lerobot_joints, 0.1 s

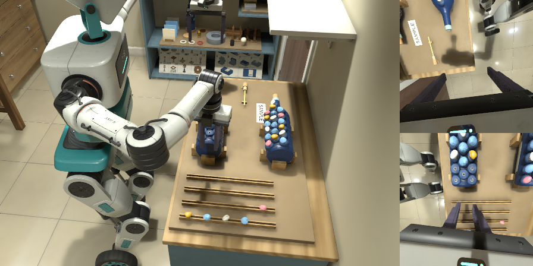R joints 104 45 -98 110 -81 87 -10, 427 -185 171, 1 1 -100, 96 -28 0, 36. L joints 129 66 -116 99 106 -97 114, 431 383 253, 0 0 -100, -99 12 0, 128. Torso joints 341. Base. Camera 385 -976 988, 1 72 -69, 100 -1 0
{"right_j1.pos": 103.5, "right_j2.pos": 45.4, "right_j3.pos": -98.4, "right_j4.pos": 110.2, "right_j5.pos": -80.8, "right_j6.pos": 87.4, "right_j7.pos": -10.0, "right_grip.pos": 28, "left_j1.pos": 129.0, "left_j2.pos": 66.2, "left_j3.pos": -116.2, "left_j4.pos": 99.3, "left_j5.pos": 106.3, "left_j6.pos": -97.4, "left_j7.pos": 113.6, "left_grip.pos": 100, "t1.pos": 341.1, "forward.pos": 0.0, "left.pos": 0.0, "turn_left.pos": 0.0}

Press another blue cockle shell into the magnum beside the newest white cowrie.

{"right_j1.pos": 103.2, "right_j2.pos": 54.7, "right_j3.pos": -99.0, "right_j4.pos": 112.0, "right_j5.pos": -82.5, "right_j6.pos": 88.8, "right_j7.pos": -12.6, "right_grip.pos": 28, "left_j1.pos": 129.0, "left_j2.pos": 66.1, "left_j3.pos": -116.2, "left_j4.pos": 99.3, "left_j5.pos": 106.3, "left_j6.pos": -97.4, "left_j7.pos": 113.7, "left_grip.pos": 100, "t1.pos": 341.1, "forward.pos": 0.2, "left.pos": 0.0, "turn_left.pos": 0.0}
